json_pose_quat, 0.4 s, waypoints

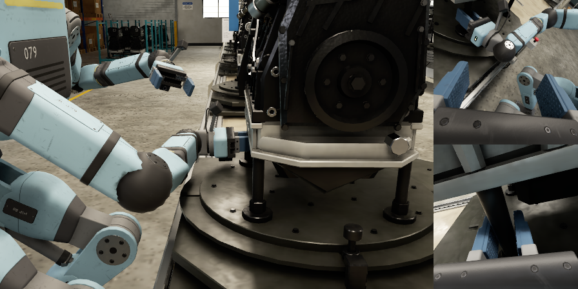R 598 140 743, 100 4 3, 4 -100 -7, 24. L 372 321 861, 38 -87 -31, -83 -47 29, 94. Camera 538 -936 1045, -3 96 -28, 100 3 -1
{"right": {"position": [0.598, 0.140, 0.743], "rotation": [0.039, -0.695, 0.010, -0.718], "gripper": 0.024}, "left": {"position": [0.372, 0.321, 0.861], "rotation": [0.393, 0.738, -0.334, 0.434], "gripper": 0.094}}

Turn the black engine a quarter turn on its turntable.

{"right": {"position": [0.586, 0.130, 0.743], "rotation": [0.063, -0.695, 0.006, -0.716], "gripper": 0.000}, "left": {"position": [0.372, 0.321, 0.862]}}
